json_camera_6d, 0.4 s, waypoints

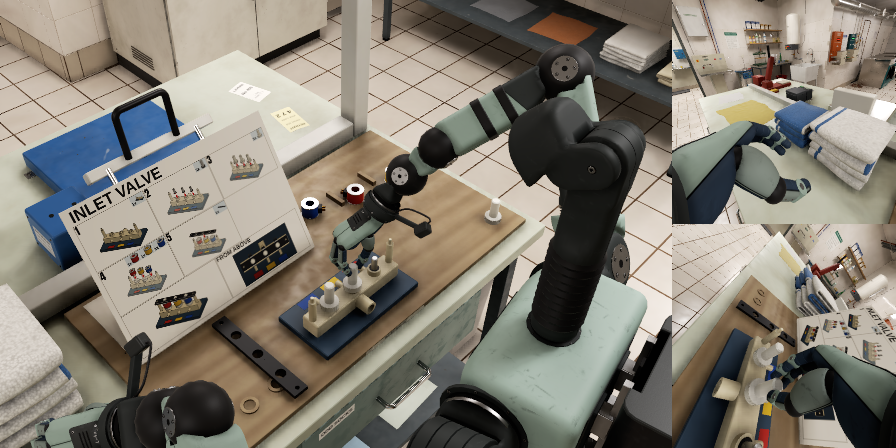R 31 75 1304, 0 73 68, -94 22 -24, 10, tips 11 28 104, 21 51 106, 5 50 105, -9 35 48. L -324 243 900, -32 10 94, 89 -31 34, 44, tips 13 -11 104, 19 -67 105, 5 -68 105, -8 -33 56. Camera 1060, 0 -73 -68
{"right": {"position": [0.031, 0.075, 1.304], "rotation": [0.329, 0.645, -0.690, -0.944, 0.221, -0.244], "gripper": 0.010, "thumb": [0.011, 0.028, 0.104], "index": [0.021, 0.051, 0.106], "middle": [0.005, 0.050, 0.105], "ring": [-0.009, 0.035, 0.048]}, "left": {"position": [-0.324, 0.243, 0.900], "rotation": [-0.323, -0.946, -0.011, 0.890, -0.307, 0.336], "gripper": 0.044, "thumb": [0.013, -0.011, 0.104], "index": [0.019, -0.067, 0.105], "middle": [0.005, -0.068, 0.105], "ring": [-0.008, -0.033, 0.056]}}

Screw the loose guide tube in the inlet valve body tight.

{"right": {"position": [0.031, 0.076, 1.302], "rotation": [-0.469, 0.601, -0.648, -0.883, -0.322, 0.340], "gripper": 0.000, "thumb": [0.016, 0.042, 0.099], "index": [0.019, 0.042, 0.103], "middle": [0.005, 0.043, 0.102], "ring": [-0.009, 0.036, 0.048]}, "left": {"position": [-0.324, 0.244, 0.900], "rotation": [-0.323, -0.946, -0.011, 0.890, -0.307, 0.336], "gripper": 0.044, "thumb": [0.013, -0.010, 0.104], "index": [0.019, -0.067, 0.105], "middle": [0.005, -0.068, 0.105], "ring": [-0.008, -0.033, 0.056]}}
